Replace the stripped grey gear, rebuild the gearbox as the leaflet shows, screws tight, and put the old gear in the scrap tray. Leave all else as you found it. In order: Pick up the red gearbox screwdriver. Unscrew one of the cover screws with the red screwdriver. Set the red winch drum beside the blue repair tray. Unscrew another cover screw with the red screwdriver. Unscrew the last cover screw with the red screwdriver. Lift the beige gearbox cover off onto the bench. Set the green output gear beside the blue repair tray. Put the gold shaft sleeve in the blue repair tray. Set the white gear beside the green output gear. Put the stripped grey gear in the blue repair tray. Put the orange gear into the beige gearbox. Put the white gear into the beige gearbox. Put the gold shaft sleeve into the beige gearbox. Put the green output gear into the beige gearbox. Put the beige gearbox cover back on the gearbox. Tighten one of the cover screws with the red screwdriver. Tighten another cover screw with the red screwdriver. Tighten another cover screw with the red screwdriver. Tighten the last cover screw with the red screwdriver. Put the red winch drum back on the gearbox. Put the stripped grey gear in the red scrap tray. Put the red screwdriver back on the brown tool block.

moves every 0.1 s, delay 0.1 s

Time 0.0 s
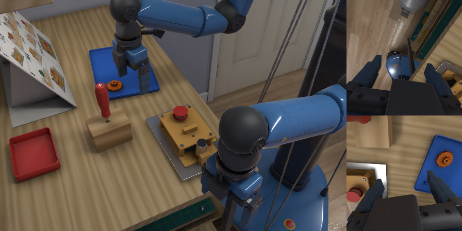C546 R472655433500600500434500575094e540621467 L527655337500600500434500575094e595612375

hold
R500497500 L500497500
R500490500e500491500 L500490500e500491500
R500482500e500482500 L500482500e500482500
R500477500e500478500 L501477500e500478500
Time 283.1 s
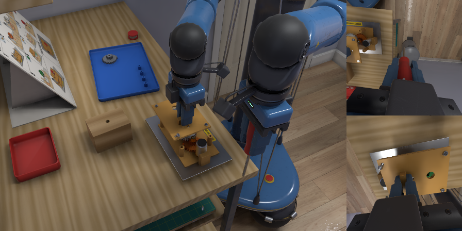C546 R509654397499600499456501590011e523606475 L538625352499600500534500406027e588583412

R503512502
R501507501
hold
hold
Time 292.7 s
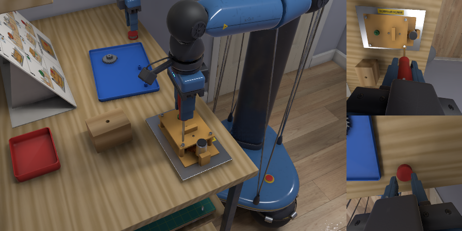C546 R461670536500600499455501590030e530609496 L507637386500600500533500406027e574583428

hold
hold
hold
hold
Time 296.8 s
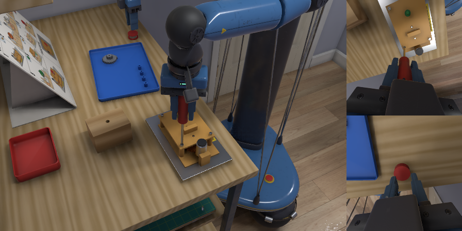C546 R461670537500600500455500590030e530609496 L506639386500600500598500482027e574582428

L500503500500553500500
L500503500500533500500
hold
L500503500500502500500
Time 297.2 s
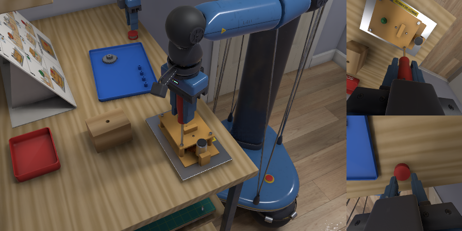C546 R461670537500600500455500590030e530609496 L506640386500600500569500428027e574582428

hold
hold
L500498500500497500500
L500495500500491500500
R500500500 L500495500500472500500
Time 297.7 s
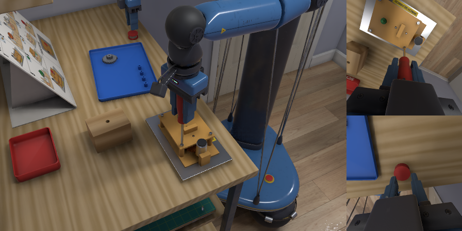C546 R461671537500600500455500590030e530609496 L506639386500600500570500429027e574582428

L500497500500453500500
L501498500500445500500
L501499500500444500500
L501500500500444500500
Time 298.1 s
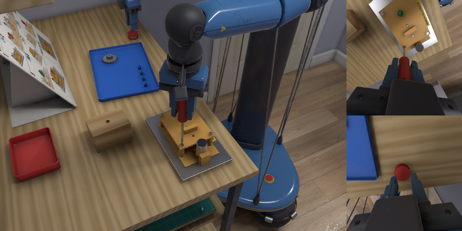C546 R461671537500600500455500590030e530609496 L506638386500600500599500483027e574582428

L500500500500444500500
L500500500500443500500
L500499501500443500500
L500499501500444500500
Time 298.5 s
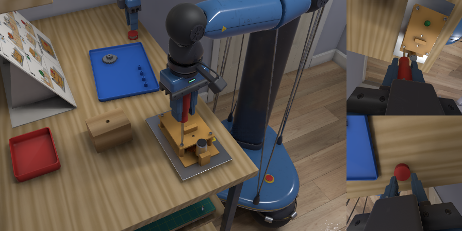C546 R461671537500600500455500590030e530609496 L506638386500600500576500565027e574583428

L501500501500444500500
L501500500500444500500
L500499500500443500500
L500499500500443500500
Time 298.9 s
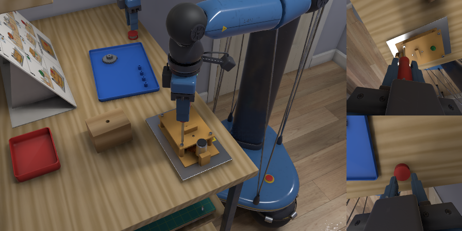C546 R461671537500600500455500590030e530609496 L506638386500600500500500600027e574583428

L500500501500444500500
L500500501500444500500
L500500501500443500500
L500499500500443500500
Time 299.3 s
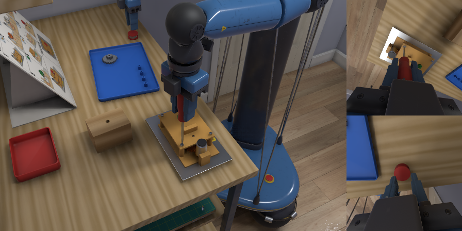C546 R461671537500600500455500590030e530609496 L506638386500600500423500564027e574583428

L500499500500444500500
L500500500500444501500
L499501500500443501500
L500502500500443500500
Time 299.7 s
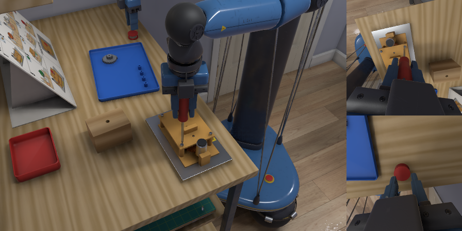C546 R461671537500600500455500590030e530609496 L506638386500600500402500482027e574583428

L500503500500448500500
L500503500500472500500
L500503500500497500500
L500502500500511500500
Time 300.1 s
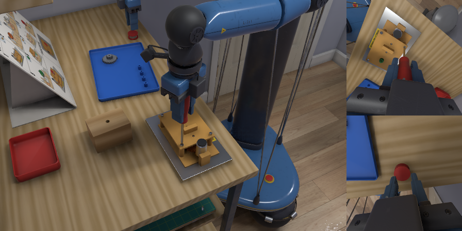C546 R461671537500600500455500590030e530609496 L506639386500600500436500423027e574583428

L500502501500519500500
L500502501500534500500
L500502501500549500500
L501502500501555500500
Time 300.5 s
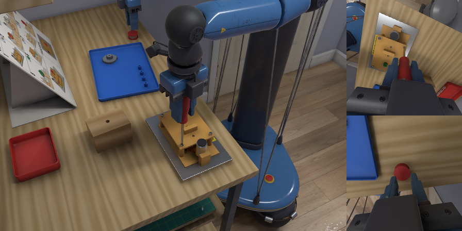C546 R461671537500600500455500590030e530609496 L506639386500600499415500447027e574583428

L501502500501556500500
L501501500500555500500
L500501501500555500500
L500501501500555500500
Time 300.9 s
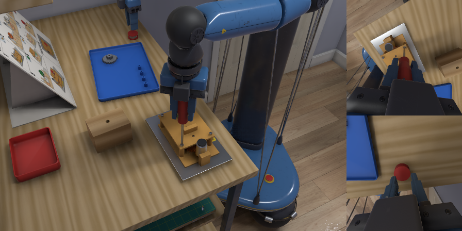C546 R461671537500600500455500590030e530609496 L506640386500600500404500528027e574583428

L501501500500555500500
L501501500500555500500
L500501500500555499500
L500501500500554499500
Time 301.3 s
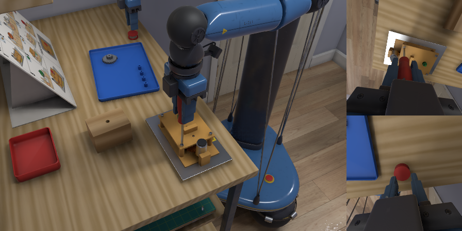C546 R461671537500600500455500590030e530609496 L506640386499600500458500591027e575583428

L501501500500554500500
L501501500500555500500
L500501500500555500500
L500501500500555500500
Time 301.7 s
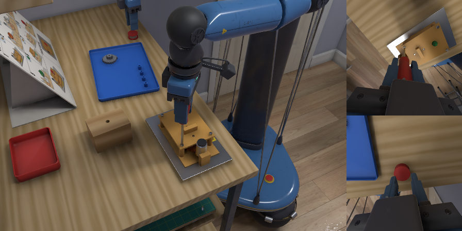C546 R461671537500600500455500590030e530609496 L506640386500600500540500592027e574583428

L500501500500555500500
L500501500500555500500
L500501500500554500500
L500501500500554500500
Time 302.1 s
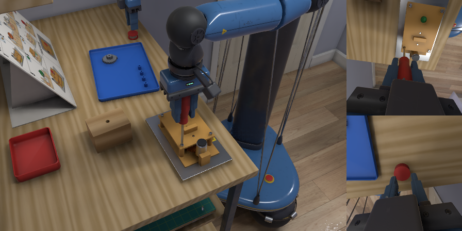C546 R461671537500600500455500590030e530609496 L506640386500600500595500530027e574583428

L500501500500555500500
L500501500500555500500
L500501500500551500500
L500501500500531500500
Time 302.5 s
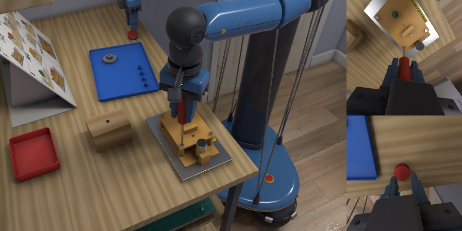C546 R461671537500600500455500590030e530609496 L506640386500600500586500449027e574583428

L500501500500510500500
hold
hold
L500497500500497500500
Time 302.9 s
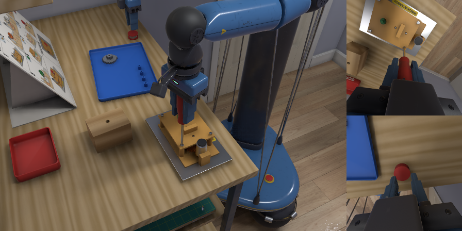C546 R461671537500600500455500590030e530609496 L506640386500600500569500427027e574583428

L500495500500490500500
L500495500500471500500
L500497500500453500500
L500499500500445500500
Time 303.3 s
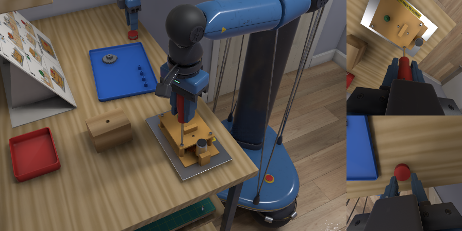C546 R461671537500600500455500590030e530609496 L506639386500600500583500444027e574583428

L501499500500444500500
L501499500500444500500
L500500500500443500500
L500500500500443500500
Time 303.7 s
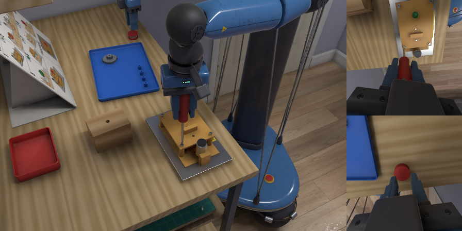C546 R461671537500600500455500590030e530609496 L506638386500600500597500526027e574583428

L500499500500444500500
L501499501500444500500
L501500501500444500500
L500500501500443500500
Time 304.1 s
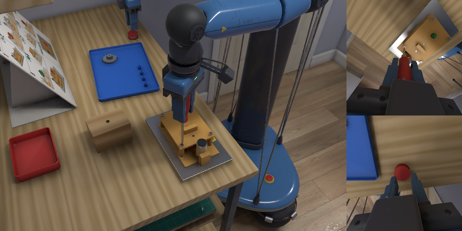C546 R461671537500600500455500590030e530609496 L506638386500600500542500591027e574583428

L500500500500443500500
L500499500500443500500
L500499500500443500500
L500499501500444500500
